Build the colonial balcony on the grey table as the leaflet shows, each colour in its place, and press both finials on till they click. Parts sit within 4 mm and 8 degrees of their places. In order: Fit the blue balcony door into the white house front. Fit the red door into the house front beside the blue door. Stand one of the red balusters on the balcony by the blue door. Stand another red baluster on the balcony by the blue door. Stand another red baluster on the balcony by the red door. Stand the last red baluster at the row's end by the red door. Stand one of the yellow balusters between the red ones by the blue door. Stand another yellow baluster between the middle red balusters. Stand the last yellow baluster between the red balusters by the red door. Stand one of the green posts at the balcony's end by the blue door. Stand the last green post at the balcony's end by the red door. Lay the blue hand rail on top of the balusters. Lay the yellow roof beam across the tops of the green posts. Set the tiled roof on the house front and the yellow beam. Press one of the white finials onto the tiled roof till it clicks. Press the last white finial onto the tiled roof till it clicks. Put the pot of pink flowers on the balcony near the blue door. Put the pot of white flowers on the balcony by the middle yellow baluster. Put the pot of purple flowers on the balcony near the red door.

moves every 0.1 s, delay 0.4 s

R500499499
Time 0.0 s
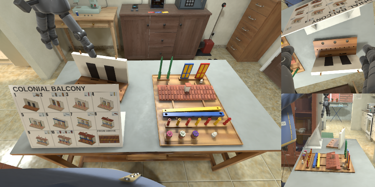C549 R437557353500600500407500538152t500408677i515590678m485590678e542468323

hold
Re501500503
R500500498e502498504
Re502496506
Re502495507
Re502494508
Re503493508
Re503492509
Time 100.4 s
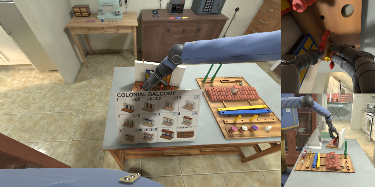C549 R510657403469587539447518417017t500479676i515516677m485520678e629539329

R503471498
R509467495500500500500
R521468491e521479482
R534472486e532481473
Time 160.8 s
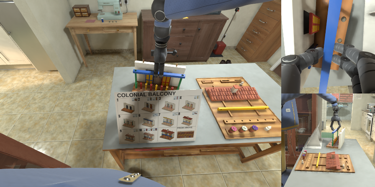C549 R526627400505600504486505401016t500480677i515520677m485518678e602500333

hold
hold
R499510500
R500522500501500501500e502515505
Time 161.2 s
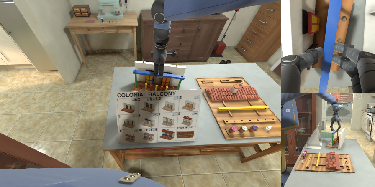C549 R526628400505600504486505401016t500480677i515520677m485518678e602501333

R500530500e504520506
R500531500e502521507
R499532500500500501500
R498530500
R499523500
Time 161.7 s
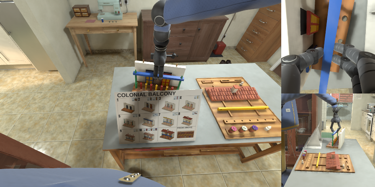C549 R527634400504600505486505401016t500480677i515520677m485518678e603506335

R499515499
R499507499
hold
hold
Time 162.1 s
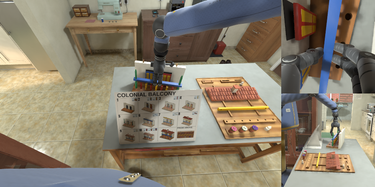C549 R527648400503600505486505401016t500480677i515520677m485518678e603514337

Rt500511496i500491497m500491497
Rt500504499i500497499m500497499
Rt500499500i500501500m500501500
Rt500498500i500502500m500502500
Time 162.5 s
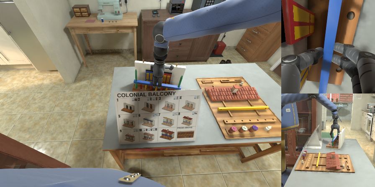C549 R527651400503600505486505401016t500480677i515520677m485518678e603516338

Rt500497500i500503500m500503500
Rt500496500i500504500m500504500
Rt500496499i500504500m500505500
Ri500502500
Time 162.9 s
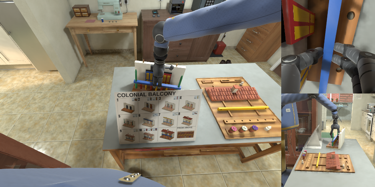C549 R527651400503600505486505401020t500478677i515521677m485519678e603516338

hold
hold
R499497500
R499487499
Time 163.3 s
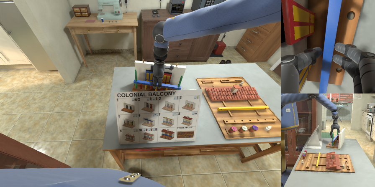C549 R527651400503600505486505401028t500474677i515525677m485524678e603516338

R501476498
R506469492
R513468483500499500500e516476485
R521471473e526477480
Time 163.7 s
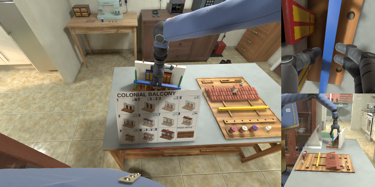C549 R527650400503600505486505401030t500473676i515526677m485525678e603515337

R530472466499499500500e534479475
R537476464499499500500
R541479467499498500500
R545483472498498500500
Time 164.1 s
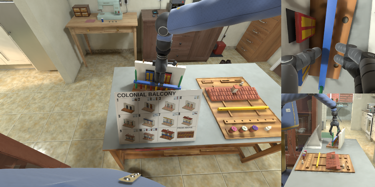C549 R531638396502600506487506401030t500473676i515526677m485525678e611505330

R549488477498497500500e539491467
R553492483498497499500
R555494486498497499500
R556497489498497500500
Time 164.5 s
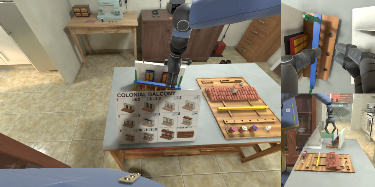C549 R547628382502600506489506401030t500473676i515526677m485525678e629498317

R557499491499497500500e533502468
R557500492499497500500e529501469
R555500493499497499500
R556500494499497499500
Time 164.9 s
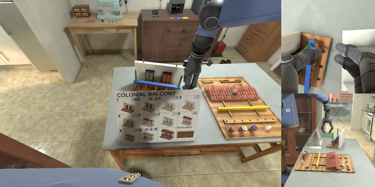C549 R570625375502600504494504400030t500473676i515526677m485525678e645496303

R556501495499497499500
R556503494499497499500e521506474
R555506494499497500500e519506476
R554508494499497500500e518508478
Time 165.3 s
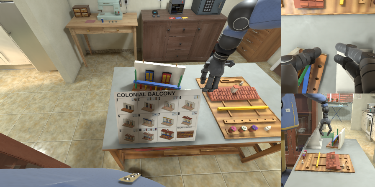C549 R594626372501600502498502400030t500473676i515526677m485525678e656497290

R554511493499497499500e522520479
R552516493e524530480
R551521493500498499500
R548527493500498499500
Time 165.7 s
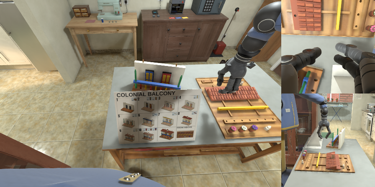C549 R618628370500600501503501400030t500473676i515526677m485525678e665500278

R544531493500498499500e515530489
R540534493e516538490
R538536493500499499500e513534492
R531533495e507523497
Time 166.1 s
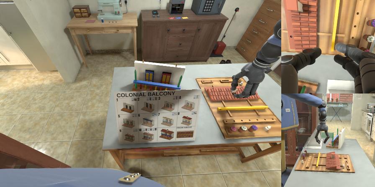C549 R641637367501600500507500400030t500473676i515526677m485525678e673510271

R522528496
R511521498
R503515499e504518500
R499507499
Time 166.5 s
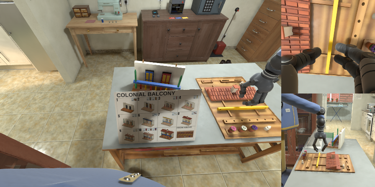C549 R658652364501600499509499400030t500473676i515526677m485525678e678522267

hold
hold
hold
hold
